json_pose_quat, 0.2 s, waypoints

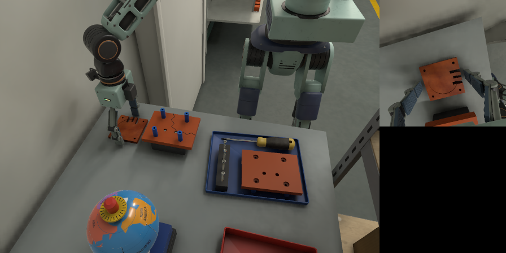R 426 -523 17, 0 -1 -100, -99 11 0, 110. Base. Camera 902 -241 589, -65 -12 -75, -14 99 -3
{"arm": {"position": [0.426, -0.523, 0.017], "rotation": [0.002, 0.667, -0.745, 0.005], "gripper": 0.110}, "base": [0.000, 0.000, 0.000]}

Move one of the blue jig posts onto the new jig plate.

{"arm": {"position": [0.427, -0.519, 0.034], "gripper": 0.070}}
